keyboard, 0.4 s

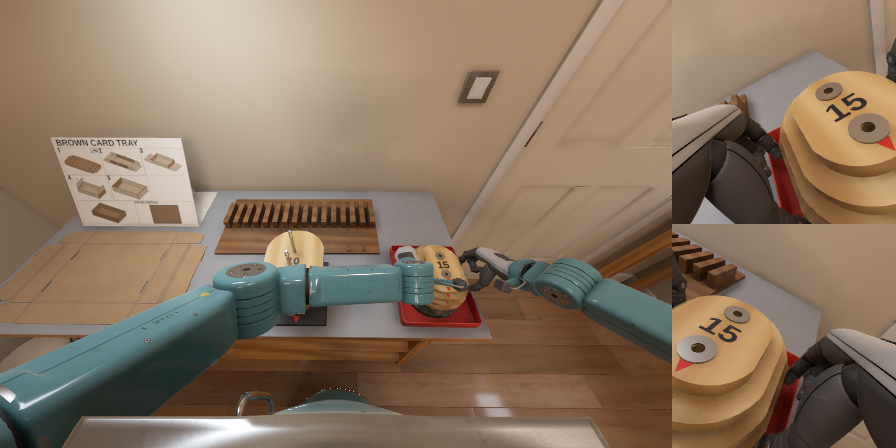R 346 546 296, -27 96 4, 7 -2 100, 38, tips 8 11 124, 12 85 125, 6 44 73. L 201 549 300, 27 96 4, 6 3 -100, 44, tips 6 -7 124, 12 -88 125, 6 -43 72. Base. Head 0 49. Camera 622, 0 75 66, 100 0 0

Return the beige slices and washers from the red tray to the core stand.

R> a21 r54 x1 L> a20 r55 x1
